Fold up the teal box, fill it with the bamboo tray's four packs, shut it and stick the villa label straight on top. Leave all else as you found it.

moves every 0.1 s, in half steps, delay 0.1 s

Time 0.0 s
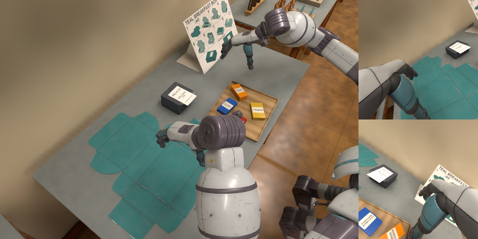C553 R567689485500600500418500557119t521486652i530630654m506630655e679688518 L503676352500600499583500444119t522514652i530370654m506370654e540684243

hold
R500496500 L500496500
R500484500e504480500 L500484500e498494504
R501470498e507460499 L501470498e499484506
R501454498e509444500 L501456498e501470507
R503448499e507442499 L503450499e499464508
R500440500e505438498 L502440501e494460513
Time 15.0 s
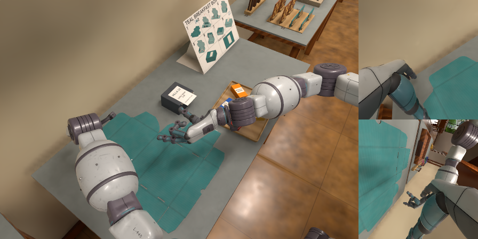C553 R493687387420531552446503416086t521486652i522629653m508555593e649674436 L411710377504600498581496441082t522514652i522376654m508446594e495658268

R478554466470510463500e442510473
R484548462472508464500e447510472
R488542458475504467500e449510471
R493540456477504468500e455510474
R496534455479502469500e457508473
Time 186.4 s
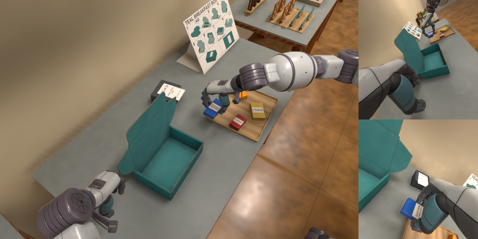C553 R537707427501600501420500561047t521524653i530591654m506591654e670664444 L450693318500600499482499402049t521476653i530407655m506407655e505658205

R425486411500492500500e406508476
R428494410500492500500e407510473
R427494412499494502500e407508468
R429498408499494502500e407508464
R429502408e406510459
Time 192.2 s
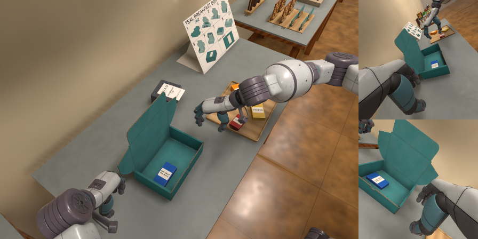C553 R534703402500600501409500541064t521516653i530600654m506600655e658666442 L450693318500600500482500402049t521476653i530407655m506407655e506659204

R591500566500482500500t500498500i500502500m500502500e624474521
R591500566500482500500e624470515
R592500564498482499500t500497500i500503500m500503500e623468508
R590500563498482499500t500499500i500501500m500501500e621464502
R590502563498482499500t500497500i500503500m500503500e617462496
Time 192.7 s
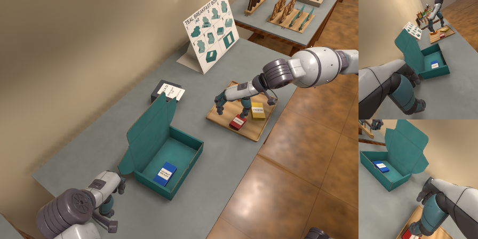C553 R558703419500600501404500527070t521513653i530603654m506603655e689659447 L450693318500600500482500402049t521476653i530407655m506407655e506659204

R591502566498482499500t500498500i500501500m500502500
R589512565498482499500t500497500i500503500m500503500
R590522563500484500500
R587534560501484498500m500501500
R582538557498486499500
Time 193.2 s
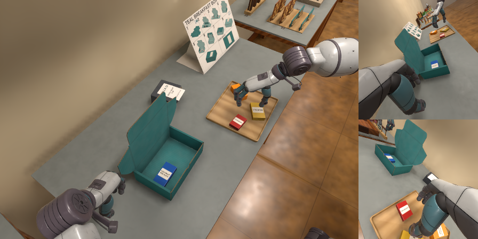C553 R581705434500600501401500512076t521510654i530606654m506606655e718650443 L450693318500600500482500402049t521476653i530407655m506407655e506659204

R569540547498488499500
R554532537500492500500
R530518522
hold
R500500500
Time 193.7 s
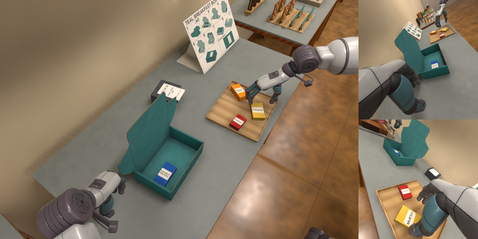C553 R595713444500600500400500504076t521510654i530606654m506606655e733645438 L450693318500600500482500402049t521476653i530407655m506407655e505659204

hold
hold
R500528500e493504501
R498556499e490510502
R498574499
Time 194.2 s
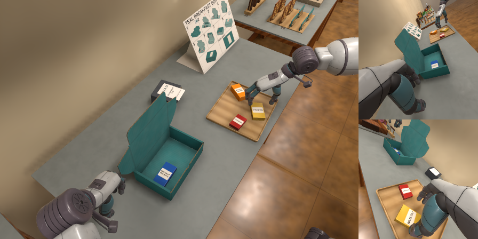C553 R595716443500600500400500504076t521510654i530606654m506606655e733645438 L450693317500600500482500402049t521476653i530407655m506407655e505659205

R497568501t500501500i500498500m500498500
R500548500m500499500
R500528500t501505500i499496500m500498500
R500514500500500500500t500502500m500497500
R500510500t500504500i500495500m500495500
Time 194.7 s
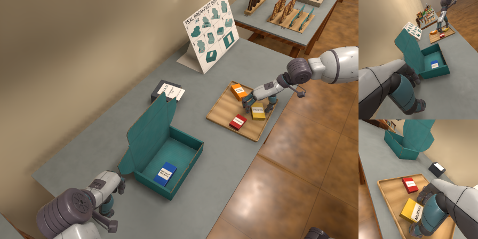C553 R594728444500600500400500504073t521511654i530604654m506605655e731650438 L450693318500600500482500402049t521476653i530407655m506407655e505659205

R500508500t500504500i500495500m500495500
R500508500i500497500m500496500
Rt500499500m500499500
Rt500503500i500497500m500498500
Rt500501500i500499500
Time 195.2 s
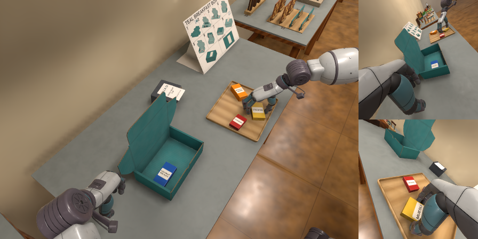C553 R594730444500600500400500504062t521516654i530598655m506599655e730650438 L450693318500600500482500402049t521476653i530407655m506407655e505659204

Rt500504500i500496500m500495500
Rt500505500i500495500m500495500
Rm500495500
Rt500501500i500499500m500499500
Rt500505499i500498499
Rt500509499i500496499m500498499
hold
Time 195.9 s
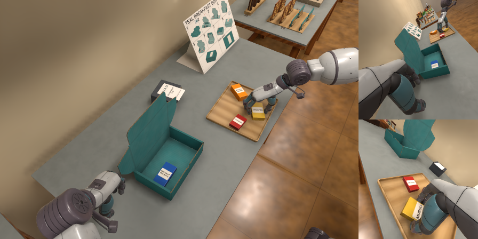C553 R594730444500600500400500504055t522519654i530594654m506594655e730650438 L450693318500600500482500402049t521476653i530407655m506407655e505659204

Rt500509499i500494500m500496499
hold
Rt501508499
hold
hold
R500474500
